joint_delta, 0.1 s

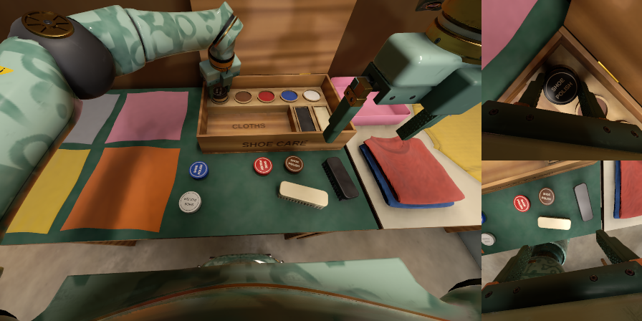R joints 127 55 -77 135 -105 128 -141, 356 -207 1007, 0 0 -100, 0 -100 0, 110. L joints 112 -1 -111 49 -115 89 -125, 697 50 833, 26 16 -95, 50 -87 -1, 55. Torso joints 184. Base. Head -3 60. Camera 206 -3 1198, 50 -2 -87, -5 -100 0

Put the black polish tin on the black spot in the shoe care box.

L494499499498498494503492 B500500500 E500500
